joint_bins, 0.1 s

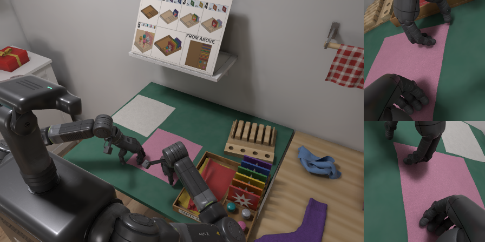R joints 45 27 -55 110 45 -82 13, 417 -42 19, -11 -13 -99, 64 75 -17, 44, tips 15 17 124, 22 77 125, 4 77 125, -13 77 122, -28 79 109. L joints 44 47 -55 117 55 -72 8, 404 141 20, -9 12 -99, -64 76 15, 46, tips 15 -16 124, 21 -79 126, 4 -77 125, -12 -78 122, -28 -80 109. Torso joints 262. Base. Camera -147 -469 956, 63 40 -67, 51 -86 -3

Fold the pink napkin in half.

128 128 128 128 128 128 128 116 128 128 128 127 127 129 128 128 128 128 128 128 128 128 128 128 128 128 129 128 128 129 115 128 128 128 128 128 128 128 128 128 128 128 128 128 128 128 128 128 128 128
